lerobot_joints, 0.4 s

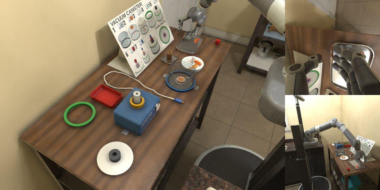R joints 18 66 -40 78 57 59 75, 639 -429 41, 35 3 -94, -93 -5 -35, 32, tips 0 -45 175, 30 11 178, 0 10 178, -30 11 178. Torso joints 856. Base. Camera 246 751 776, 35 -59 -73, -86 -51 0
{"j1.pos": 18.1, "j2.pos": 65.6, "j3.pos": -39.7, "j4.pos": 78.1, "j5.pos": 57.1, "j6.pos": 58.6, "j7.pos": 75.0, "grip.pos": 21, "thumb_x.pos": 0.0, "thumb_y.pos": -44.7, "thumb_z.pos": 175.4, "index_x.pos": 30.3, "index_y.pos": 10.6, "index_z.pos": 178.2, "middle_x.pos": 0.0, "middle_y.pos": 10.3, "middle_z.pos": 177.6, "ring_x.pos": -30.3, "ring_y.pos": 11.0, "ring_z.pos": 178.5, "t1.pos": 856.3, "forward.pos": 0.0, "left.pos": 0.0, "turn_left.pos": 0.0}

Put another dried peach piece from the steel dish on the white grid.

{"j1.pos": 16.4, "j2.pos": 69.4, "j3.pos": -42.8, "j4.pos": 71.9, "j5.pos": 48.9, "j6.pos": 63.2, "j7.pos": 81.0, "grip.pos": 21, "thumb_x.pos": 0.0, "thumb_y.pos": -45.4, "thumb_z.pos": 175.2, "index_x.pos": 30.3, "index_y.pos": 10.8, "index_z.pos": 178.2, "middle_x.pos": 0.0, "middle_y.pos": 10.5, "middle_z.pos": 177.6, "ring_x.pos": -30.3, "ring_y.pos": 10.8, "ring_z.pos": 178.4, "t1.pos": 856.4, "forward.pos": 0.0, "left.pos": 0.0, "turn_left.pos": 0.0}
